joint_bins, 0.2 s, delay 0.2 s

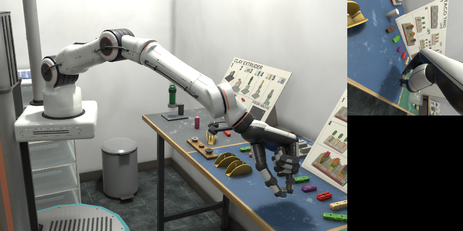R joints 48 63 49 32 31 -109, 711 -640 63, 12 -57 -81, 98 21 0, 4, tips 21 49 177, 22 86 178, 9 62 91, -14 58 81, -31 58 74. Torso joints 466. Base. Camera 278 -1434 549, 15 94 -32, 99 -16 1

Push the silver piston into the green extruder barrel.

128 125 128 124 131 132 0 128 128 128 128 128 128 128 129 128 128 128 128 128 128 128 128 128 128 128
